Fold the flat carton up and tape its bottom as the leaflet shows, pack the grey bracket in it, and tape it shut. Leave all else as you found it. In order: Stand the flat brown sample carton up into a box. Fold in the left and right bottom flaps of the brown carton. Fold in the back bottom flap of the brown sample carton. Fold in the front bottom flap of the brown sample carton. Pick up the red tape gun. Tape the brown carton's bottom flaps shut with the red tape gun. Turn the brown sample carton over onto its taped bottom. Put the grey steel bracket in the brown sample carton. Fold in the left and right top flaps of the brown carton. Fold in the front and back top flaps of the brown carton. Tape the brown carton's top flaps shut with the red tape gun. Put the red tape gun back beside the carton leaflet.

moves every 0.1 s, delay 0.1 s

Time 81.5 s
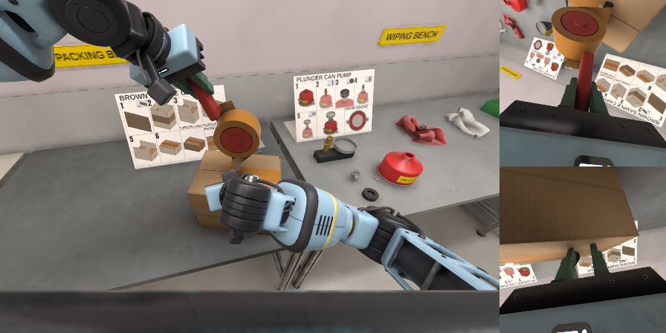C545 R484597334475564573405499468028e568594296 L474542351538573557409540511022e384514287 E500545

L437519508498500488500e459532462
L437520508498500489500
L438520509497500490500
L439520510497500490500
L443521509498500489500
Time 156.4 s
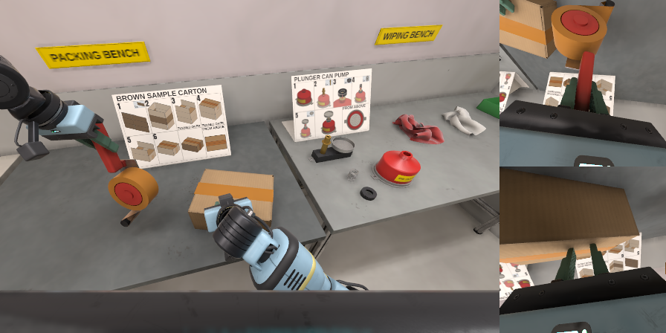C545 R480619334475564573405499469027e555620264 L411574342515593534401512511022e360534261 E500545

hold
hold
hold
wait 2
L499502501
L499503501
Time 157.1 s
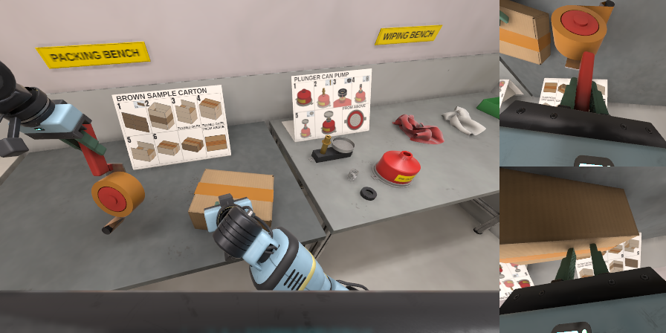C545 R480619334475564573405499469027e555620264 L408574340514594530401510512022e359534260 E500545

hold
L501500501499500500500
hold
R502515500496500498511
R502500500 L496507498495494494500
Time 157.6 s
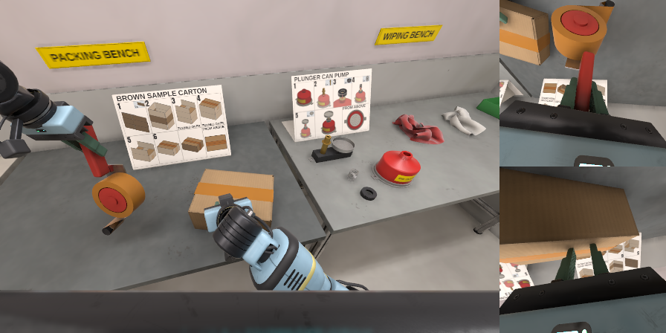C545 R480619334475564573405499469027e555620264 L408575340513594530401510512022e359535260 E500545

R503478501 L491518494490486485500
R513468504498496499500 L487525491487481481500
R531477504499491499500 L486525489486480482500
R544489505499488499500e545496506 L488526489484480484500
R547491506498488499500 L489526489482480484500
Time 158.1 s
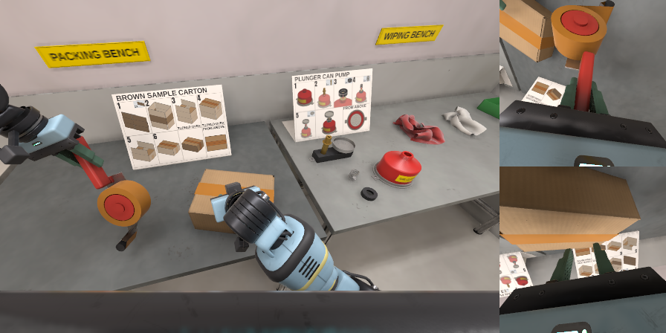C545 R488609335472567569407500463038e559618267 L403584337531593519408534483022e358539255 E500545

R546491507498488500500 L488526490481481484500
R544492506499488500500 L486527490480482485500
R545491506499487499500 L487525490479482486500
R546491506499487499500 L488524490478482487500
R546491506499488500500 L488525489477484488500e504505511
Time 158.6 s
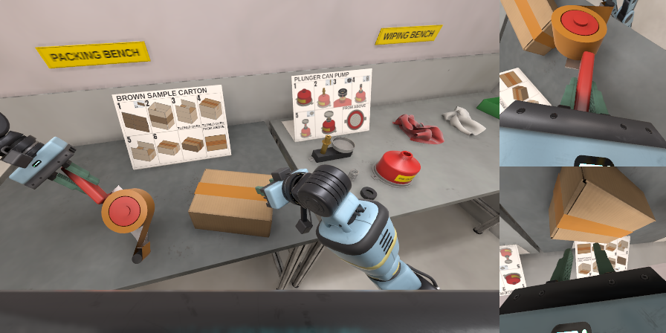C545 R513603338458568560419500442038e585614269 L396599332553585502434543438022e357544255 E500545

R545491506499488500500 L487525489477485489500
R545491506499488499500 L486524491476485490500
R545492505498488499500 L487526490475486491500
R545491505498488500500 L489528492479489492500
R545490506499488500500e526483494 L491532493483492494500
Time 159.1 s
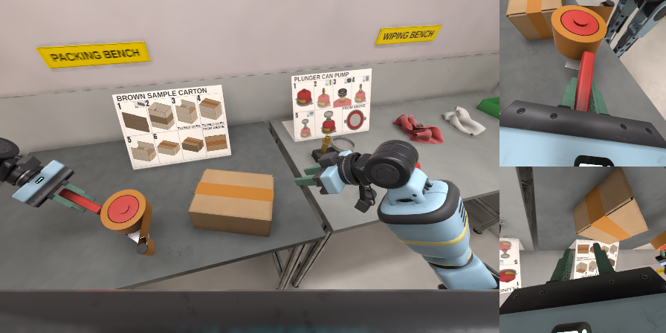C545 R538597342446569548434500425038e607604266 L389613327571569486464518408022e360549263 E500545

R532493504500491500500 L494536495487495496500
R513498501 L497537497492497497500
L498534498496498498500e513529512
L499532498e512531507
L501528499e513527507
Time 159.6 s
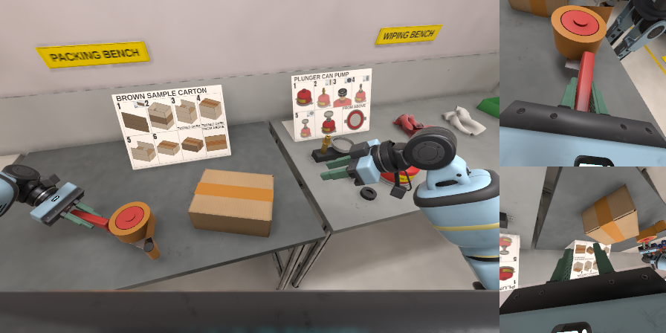C545 R552594343440569541444500417038e615599264 L385632324576561479474500403022e367562272 E500545

L502524499500500499533e513523508
L501514500e510515505
L500506499e505508503
L500502499e501503501
Le500501500
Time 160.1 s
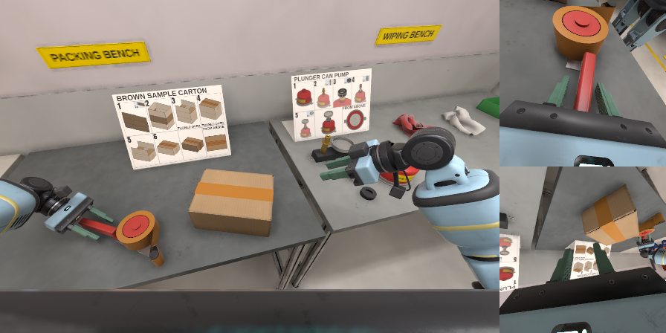C545 R551594343440569541444500417038e615599264 L385643325577561480474500403055e372572275 E500545

hold
hold
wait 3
L500499499
hold
hold
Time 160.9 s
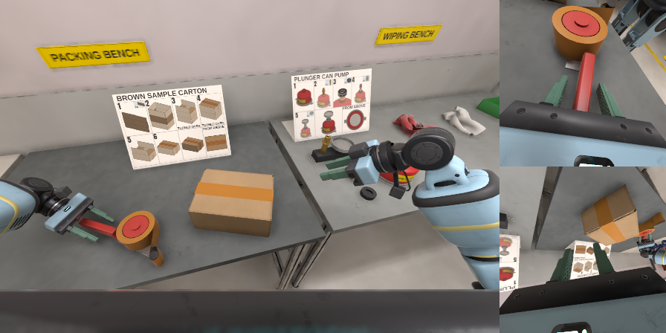C545 R551594343440569541444500417038e615599264 L385643324577560479474500403055e372571275 E500545

hold
L495477501
L489455503500500500506
L490452502502500505500
L497461500503501511500
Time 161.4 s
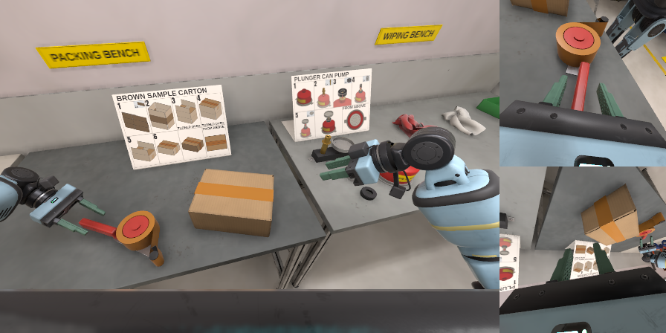C545 R551594343440569541444500417038e615599264 L383630325576561480474500403061e368566272 E500545

L502467499504501517500
L507472499505500521500
L510476497507500525500
L513479496508500529500
R500500500 L515479496508500532500
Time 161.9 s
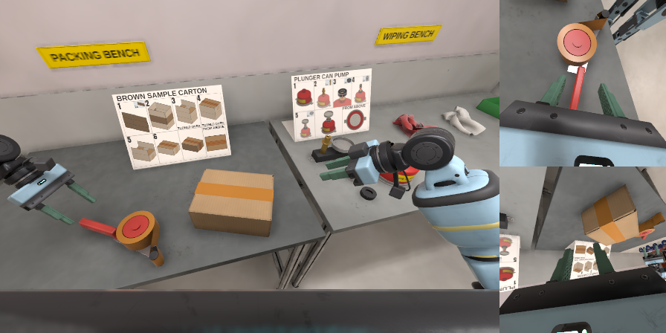C545 R551594343440569541444500417038e615599264 L385614324546588487474500403061e358551257 E500545

L516477497509501535500
L514477498509501532500e500489502
L507486499505500518500
hold
L499501500500500500500
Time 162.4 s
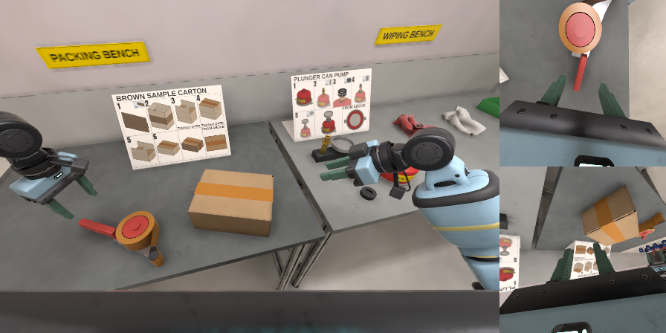C545 R551594343440569541444500417038e614599264 L391604322500600500474500403061e356545254 E500545

L500500500500500500500
hold
L501500500
hold
L500501500
L500516500
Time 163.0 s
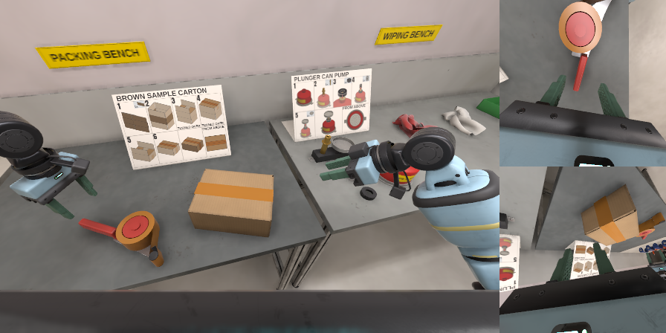C545 R551594343440569541444500417038e615599264 L392604322500600500474500403061e356545254 E500545

L499537500500501500500
L498548501
L498546501500501500500
L499541500500501500500
L499536500
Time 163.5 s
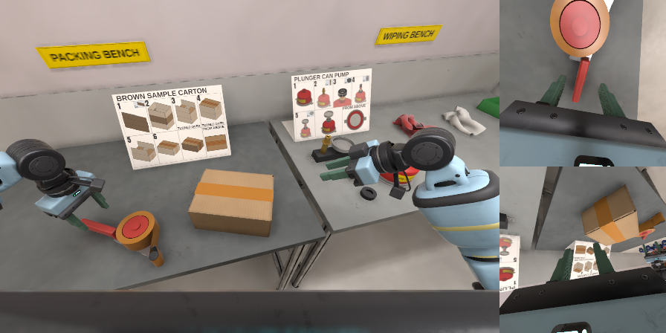C545 R551594343440569541444500417038e615599264 L391622323500600500473500404061e357549256 E500545

L500532500
L500528500e503504507
L500526500
L499524500
L500517500
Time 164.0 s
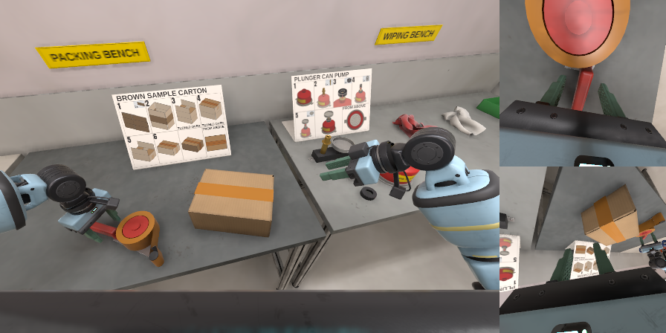C545 R551594343440569541444500417038e615599264 L391639323500600500472500404061e359553260 E500545

L500507500
hold
L500500499500500500460
L500499500500500500460
L500499500500500500460
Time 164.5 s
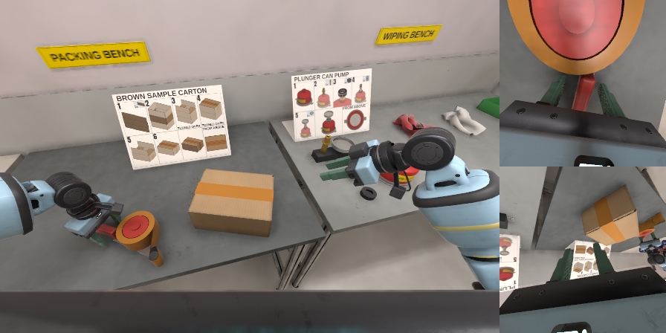C545 R551594343440569541444500417038e615599264 L391644323500600500472500404054e360555261 E500545

L500500500500500500460
hold
L500501500
hold
hold
L500477500
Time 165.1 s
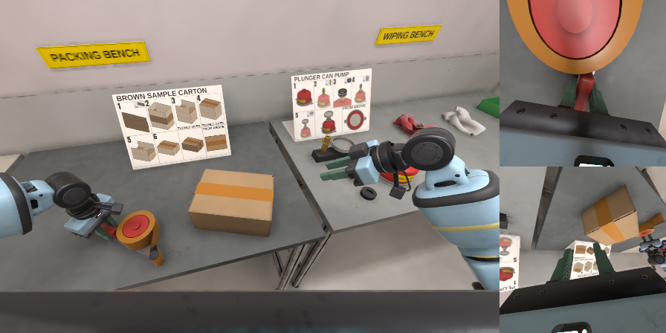C545 R551594343440569541444500417038e615599264 L391644323500600500472500404022e360555261 E500545

L499455501500501500500
L493451504500503499500
L483460504499506499500
L472471508500509499500
L463480510500512499500
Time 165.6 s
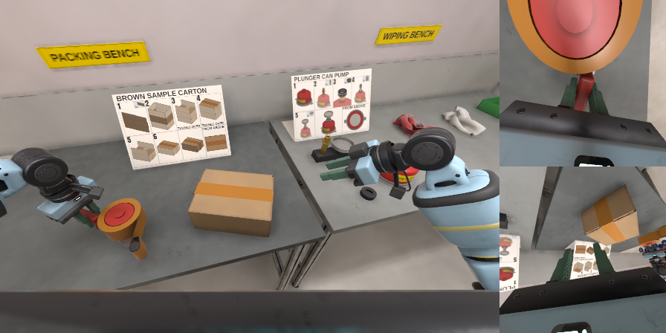C545 R551594343440569541444500417038e615599264 L385624324499600500465499406022e357550256 E500545

L455489511500514499500
L450494512500516499500
L448497512500517499500e501497505
L448497513500518499500
L448496513500518499500
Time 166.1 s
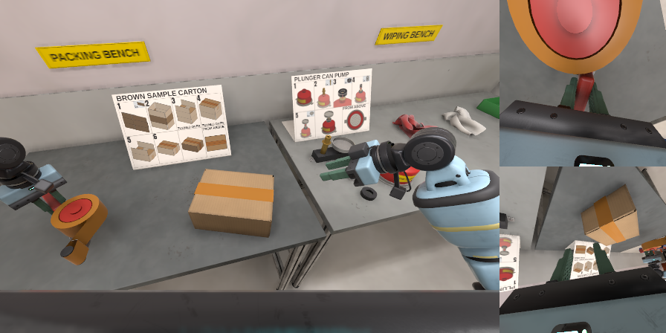C545 R551594343440569541444500417038e615599264 L359620330499600500439499421022e357548255 E500545

L449496513500517499500
L452497512500516499500
L456497511500515500500
L468497508500511500500
L486498503
